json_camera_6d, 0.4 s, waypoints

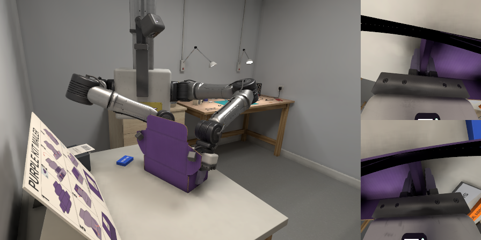R -103 165 868, -22 97 6, -77 -21 60, 21. L 59 209 741, -22 97 5, -77 -21 60, 9. Base. Camera 437, 4 -96 -29
{"right": {"position": [-0.103, 0.165, 0.868], "rotation": [-0.598, -0.087, -0.797, -0.771, -0.211, 0.601], "gripper": 0.021}, "left": {"position": [0.059, 0.209, 0.741], "rotation": [-0.594, -0.096, -0.799, -0.773, -0.210, 0.599], "gripper": 0.009}, "base": [0.000, 0.000, 0.000]}

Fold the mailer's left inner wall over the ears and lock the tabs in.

{"right": {"position": [-0.103, 0.167, 0.869], "rotation": [-0.599, -0.089, -0.796, -0.769, -0.212, 0.603], "gripper": 0.030}, "left": {"position": [0.059, 0.210, 0.742], "rotation": [-0.593, -0.096, -0.800, -0.774, -0.207, 0.598], "gripper": 0.030}, "base": [0.000, 0.000, 0.000]}
